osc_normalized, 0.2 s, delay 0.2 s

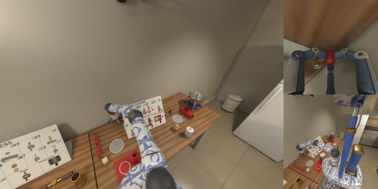R 729 -20 28, 19 -25 -95, 98 2 19, 21, tips 0 -21 132, 15 9 133, -14 8 130. Base. Camera 17 106 826, 71 -42 -57, -51 -86 0

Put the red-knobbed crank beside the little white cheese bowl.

[-0.030, 0.065, 0.046, 0.000, 0.000, 0.000, 0.92, 0.000, 0.000, 0.000, -0.006, -0.007, -0.006, 0.000, 0.000, 0.000, 0.000, 0.000, 0.000]
